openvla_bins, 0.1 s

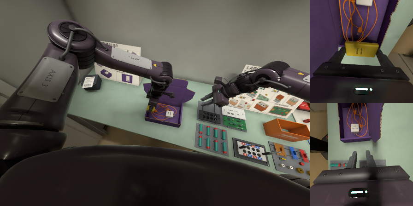R 276 -7 588, -48 36 80, 22 -84 50, 26. L -19 6 664, -19 45 87, -22 84 -49, 91. Base. Head 6 58. Camera 697, 0 -52 -85

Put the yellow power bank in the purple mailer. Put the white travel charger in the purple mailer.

128 128 127 128 128 128 61 139 133 137 129 127 129 189 128 128 128 128 128
